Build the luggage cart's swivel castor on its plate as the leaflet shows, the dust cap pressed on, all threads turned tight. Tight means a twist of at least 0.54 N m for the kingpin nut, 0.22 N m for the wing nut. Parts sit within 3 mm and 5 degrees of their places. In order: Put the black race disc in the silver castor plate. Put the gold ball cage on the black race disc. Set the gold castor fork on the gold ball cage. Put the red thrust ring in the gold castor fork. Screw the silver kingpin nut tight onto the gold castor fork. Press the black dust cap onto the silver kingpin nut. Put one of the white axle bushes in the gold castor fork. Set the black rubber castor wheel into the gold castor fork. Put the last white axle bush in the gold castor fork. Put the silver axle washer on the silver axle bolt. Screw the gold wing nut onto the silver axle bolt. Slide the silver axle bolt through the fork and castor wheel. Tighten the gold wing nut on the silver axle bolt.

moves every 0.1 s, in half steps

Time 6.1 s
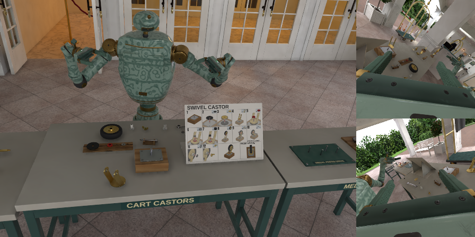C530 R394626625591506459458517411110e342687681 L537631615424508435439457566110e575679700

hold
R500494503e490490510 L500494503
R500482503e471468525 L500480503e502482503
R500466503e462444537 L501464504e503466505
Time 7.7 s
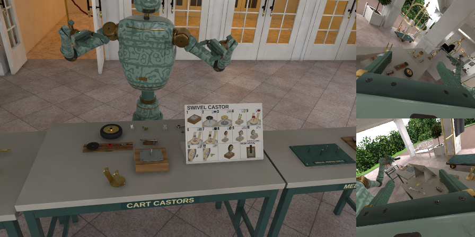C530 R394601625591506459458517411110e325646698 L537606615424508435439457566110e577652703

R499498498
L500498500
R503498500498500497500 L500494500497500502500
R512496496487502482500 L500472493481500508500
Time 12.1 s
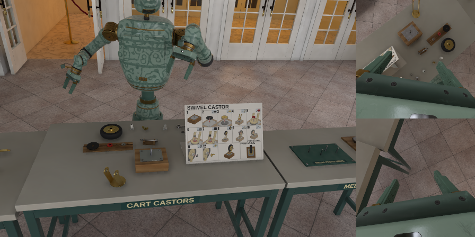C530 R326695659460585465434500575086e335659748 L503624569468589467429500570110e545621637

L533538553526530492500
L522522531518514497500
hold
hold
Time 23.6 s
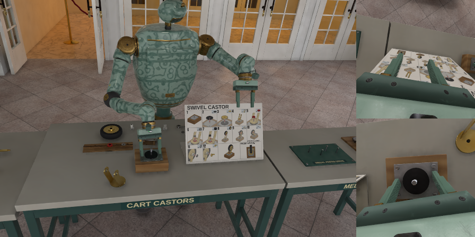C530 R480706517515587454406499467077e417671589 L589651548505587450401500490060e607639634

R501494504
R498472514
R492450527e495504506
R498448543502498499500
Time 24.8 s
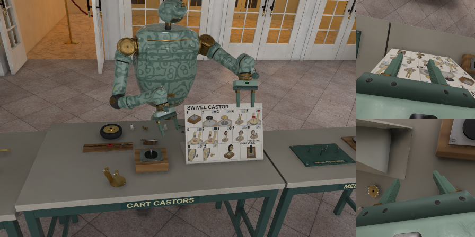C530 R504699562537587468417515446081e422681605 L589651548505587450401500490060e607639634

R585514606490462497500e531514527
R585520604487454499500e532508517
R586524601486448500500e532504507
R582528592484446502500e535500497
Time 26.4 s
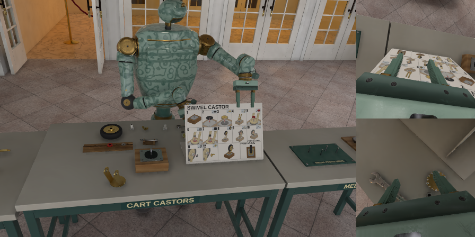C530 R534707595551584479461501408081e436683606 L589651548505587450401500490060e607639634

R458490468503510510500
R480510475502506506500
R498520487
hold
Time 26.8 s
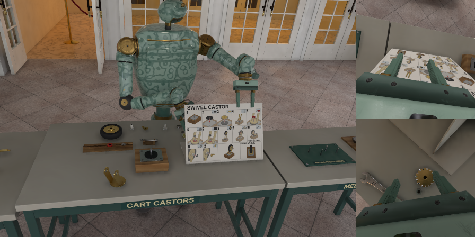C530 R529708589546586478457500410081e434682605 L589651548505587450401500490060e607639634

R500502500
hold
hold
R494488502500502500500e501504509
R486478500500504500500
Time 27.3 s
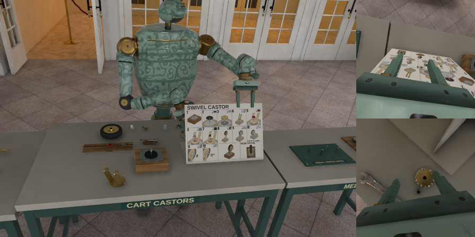C530 R529708589546586478456500410081e434682605 L589651548505587450401500490060e607639634

R468482496500508500500
R456492490500510503500
R472508488500508503500
R495522489
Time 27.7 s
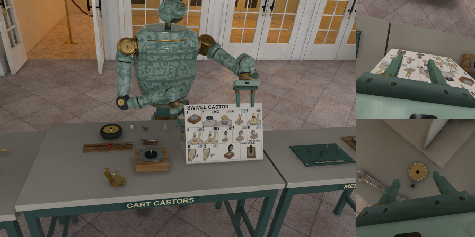C530 R522706588544587476452500412081e429683606 L589651548505587450401500490060e607639634

R504518495500502500500
hold
hold
hold
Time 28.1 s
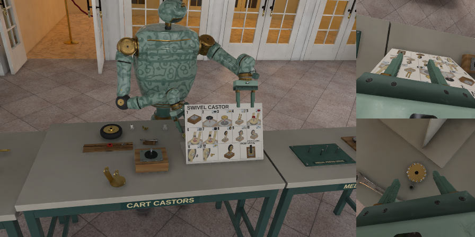C530 R522709587543587475450500413081e429683606 L589651548505587450401500490060e607639634

R510520493500500500495
R520540486
R521546485
R518540487
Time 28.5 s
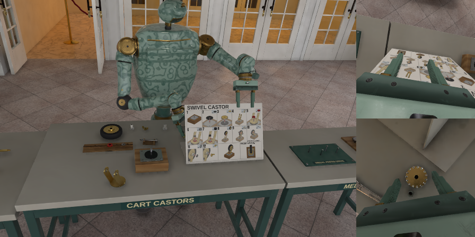C530 R526716584543587475450500413076e431682605 L589651548505587450401500490060e607639634

R510524493
R503510498499500498460
R501502502499500498460
R498500501500500500490
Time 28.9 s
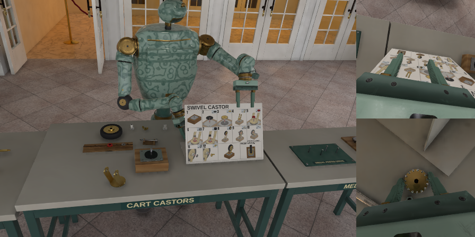C530 R528719583544586475451500413058e431682604 L589651548505587450401500490060e607639634

R498500501500500500490
R500500500500500500490
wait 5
R500472500e506502505
R498444497500502500500
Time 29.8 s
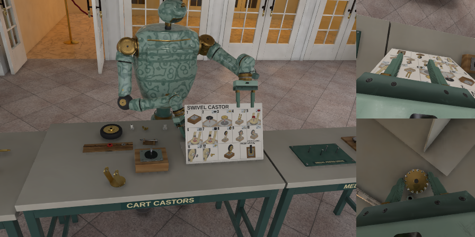C530 R527715583544587475450500413058e432682605 L589651548505587450401500490060e607639634

R484442484497508500500
R465454464495516496500
R437466435491526494500
R414474414489534491500e432492497
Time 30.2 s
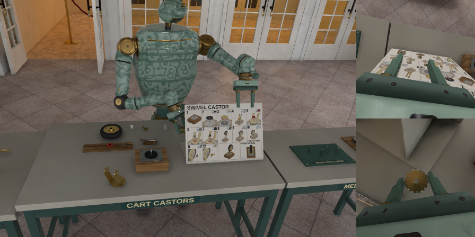C530 R517706572542584465438498422058e427681603 L589651548505587450401500490060e607639634

R406474405490534493500e429488496
R406470405494532495500e435482487
R409466403498530497500e445478478
R412466400502528499500e456474472
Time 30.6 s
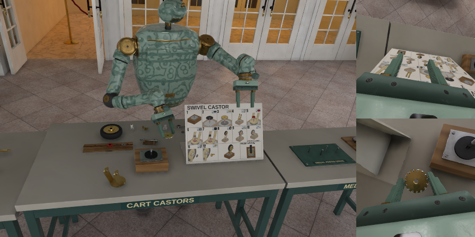C530 R499701554537581454423499437058e412677601 L589651548505587450401500490060e607639634

R421464394506526501500e473470462
R428464392507526503500e489466454
R440466391509524506500e505464448
R451472395510520507500e517466448
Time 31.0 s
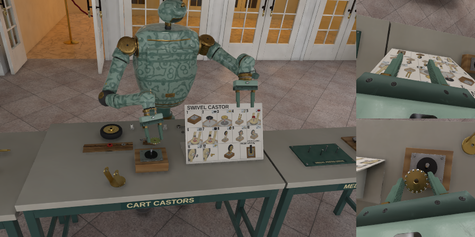C530 R482693527525585453411500454058e409670591 L589651548505587450401500490060e607639634

R466490424508514504500
R480508458504508502500
R491508484
R499502498498502501500
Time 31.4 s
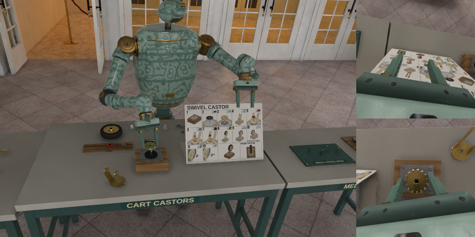C530 R478693518521587455409500459058e412667586 L589651548505587450401500490060e607639634

R500500503
hold
hold
hold
R506506498
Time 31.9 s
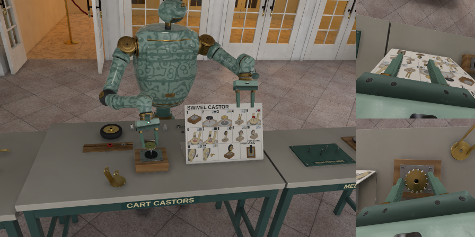C530 R478694518520587454409500459058e412667586 L589651548505587450401500490060e607639634

R513514494502500499500
R509524496
R502534499
R498546501
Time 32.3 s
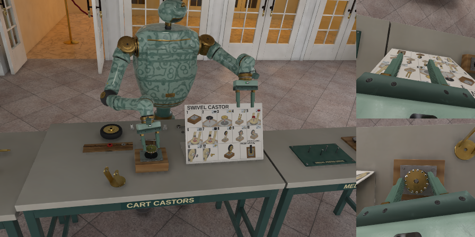C530 R480697517520587455409500459058e413668586 L589651548505587450401500490060e607639634

R500538500
R501520502500500500500
hold
hold
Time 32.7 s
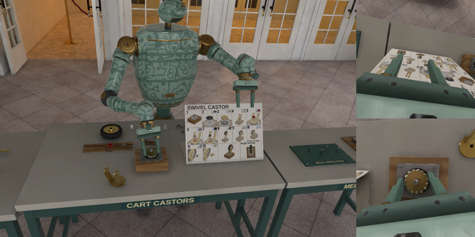C530 R480704517520587455409501459058e413669588 L589651548505587450401500490060e607639634

R498500501
R498500501500500500514
hold
hold
R500500500
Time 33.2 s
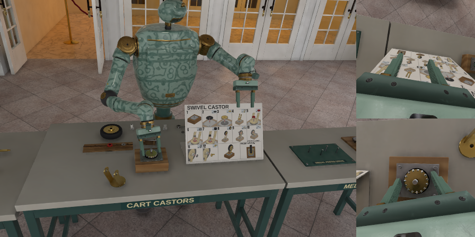C530 R480704517520587455409501459072e413669588 L589651548505587450401500490060e607639634

R500496503
R496476512
R489456522
R485446523500502500500
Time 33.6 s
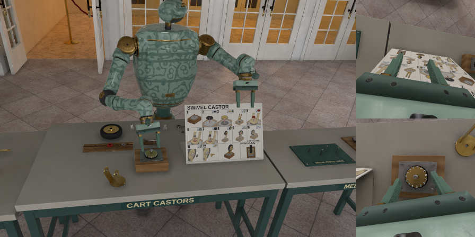C530 R479698520520587455409501460072e411668588 L589651548505587450401500490060e607639634

R475448513501508502500e490494497
R459464480502522503500e500492490
R441482448502538503500e507486483
R425492425502550503500e513482476
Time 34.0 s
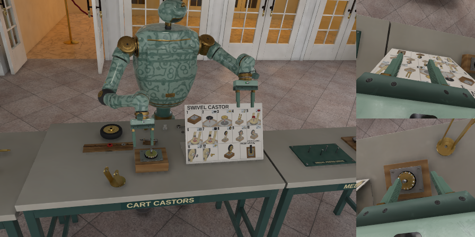C530 R470692516512588454403500475072e410666586 L589651548505587450401500490060e607639634

R416494415500556503506e519480472
R415494411497558502500
R418492411496556501500
R427496421494548502500
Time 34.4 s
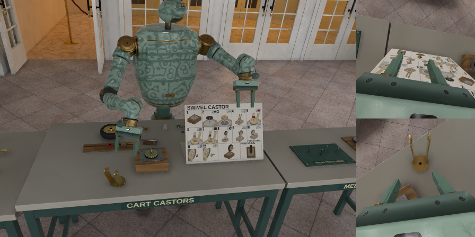C530 R452691496492588453401499517078e415661579 L589651548505587450401500490060e607639634

R443502437494536502500
R464518457496520501500
R482530471
R492522486
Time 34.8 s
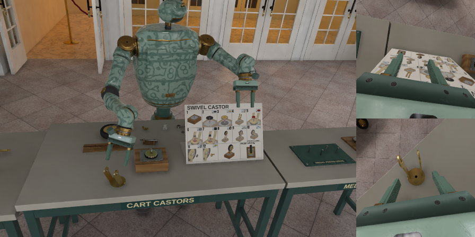C530 R444696485483587454406499534078e418656574 L589651548505587450401500490060e607639634

R498506497497500500500
hold
hold
R502514489500502500496
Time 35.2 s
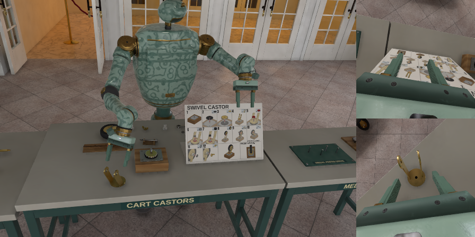C530 R444696485483587453406500534078e418656574 L589651548505587450401500490060e607639634

R502530479500504500500
R501536477
R495536479499502498500
R493536480
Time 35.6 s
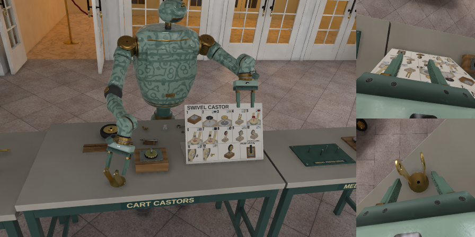C530 R444705479483587454407501536074e423654572 L589651548505587450401500490060e607639634

R493538480
R492534481
R494530485
R495518489
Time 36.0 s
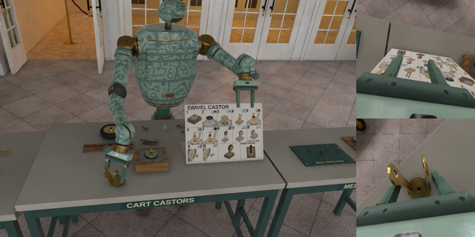C530 R442712475483587454407501536074e429650569 L589651548505587450401500490060e607639634

R498506497500500500460
R498500501500500500460
R500498500500500500460
R500500500500500500490
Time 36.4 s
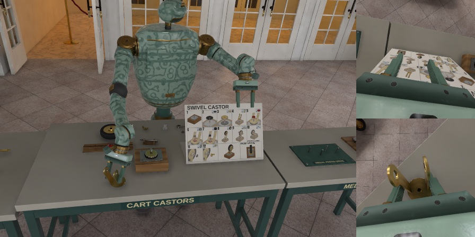C530 R442712475483587454407501536053e431649568 L589651548505587450401500490060e607639634

R500500500500500500490
R500500500500500500490
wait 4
R501474502
R504450502
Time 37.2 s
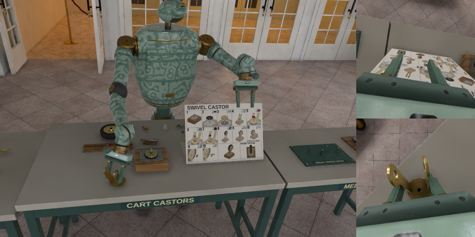C530 R443711475483587454407501536053e429649569 L589651547505587450401500490060e607639634

R511436509500494500500
R526434523500486500500
R549436541501476502500
R569440559503466500500
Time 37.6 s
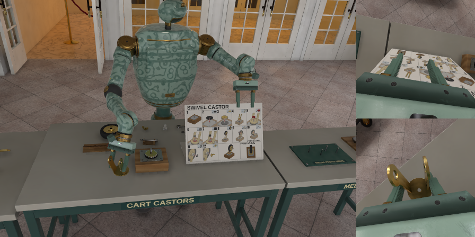C530 R448698480487587453403500526053e422653572 L589651547505587450401500490060e607639634

R578444569503460500500
R582446574503456500500
R586454576502454499500
R587462578502454499500
